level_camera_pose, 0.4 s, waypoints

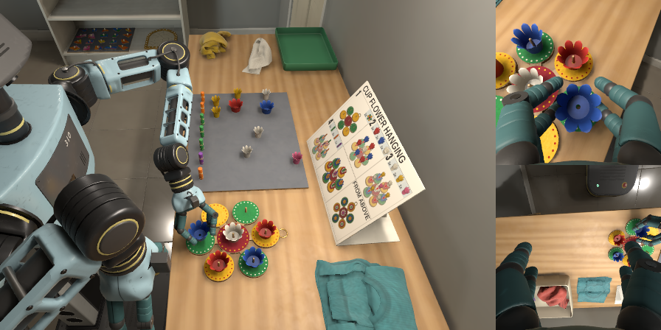R -143 519 181, 0 100 0, -2 0 100, 112, tips 19 -66 131, 19 66 131, -19 66 131, -19 -66 131. L -104 810 442, 33 77 -55, -86 0 -51, 38, tips 19 27 131, 19 -27 131, -19 -27 131, -19 27 131. Base. Camera 881, 2 76 65, 100 -3 0
R464630295500600500498500600112t500500500i500500500m500500500r500500500 L474702360533577445414500449038t500500500i500500500m500500500r500500500 B500500500

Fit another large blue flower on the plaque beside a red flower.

L474704360533577445415500448037m500501500r500498500
